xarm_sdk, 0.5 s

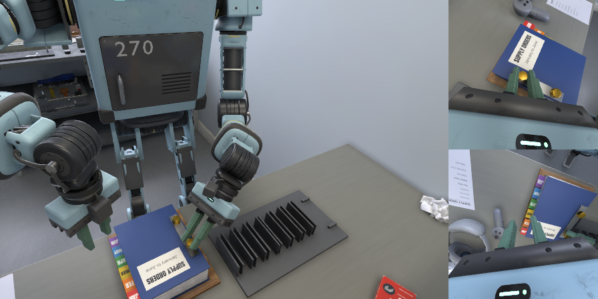R 459 -210 905, 0 -1 -100, -61 79 -1, 30. L 481 -28 827, 28 -65 -71, -92 -40 0, 18. Base. Camera 852 -145 1385, -71 35 -61, 39 92 7
right.set_servo_cartesian([459.0, -210.5, 905.0, -179.5, -0.1, -142.3])
right.set_gripper_position(234)
left.set_servo_cartesian([481.0, -28.1, 826.8, -179.9, -44.9, -66.6])
left.set_gripper_position(141)
base.move(0.0, 0.0, 0.0)

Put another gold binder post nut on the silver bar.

right.set_servo_cartesian([459.0, -210.4, 905.1, -179.5, -0.1, -142.3])
left.set_servo_cartesian([480.5, -27.0, 821.5, -179.8, -45.0, -66.6])
left.set_gripper_position(1)
base.move(-0.1, -0.1, 0.0)
